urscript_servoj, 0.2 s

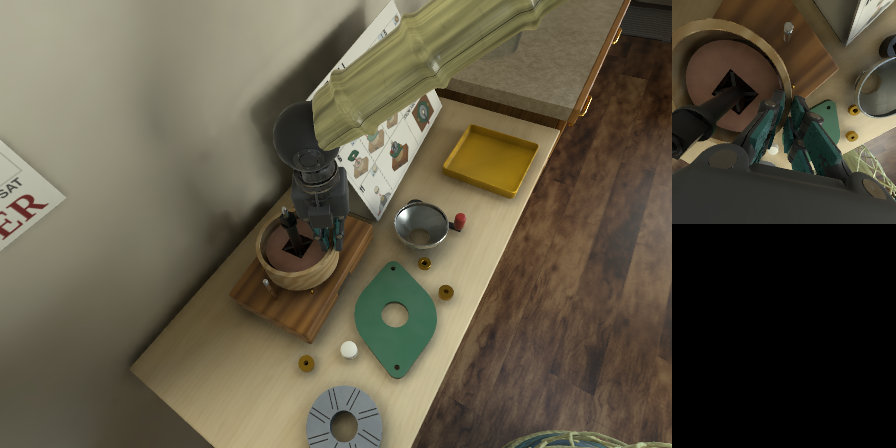R joints 135 12 33 92 -38 -57 95, 792 -64 132, 0 -1 -100, -82 -58 0, 11. Torso joints 576. Camera 526 183 675, 41 -41 -82, -80 -58 -12
servoj([2.3499, 0.2132, 0.5703, 1.6125, -0.6612, -0.9955, 1.6528])
rq_move(229)
set_torso([0.576])

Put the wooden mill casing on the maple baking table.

servoj([2.3820, 0.2220, 0.5869, 1.5993, -0.6456, -1.0422, 1.6429])
rq_move(241)
